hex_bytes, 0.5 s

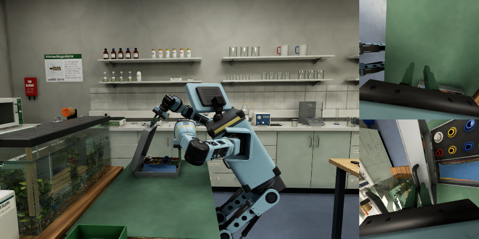R -201 227 1700, -60 80 2, 80 60 -5, 10. L 17 395 1320, -1 100 0, -100 -1 5, 25. Base. Camera 579, 0 12 99, 100 1 0

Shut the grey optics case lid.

7FB9F67977977F5806EFC800800800800800800C66800800800
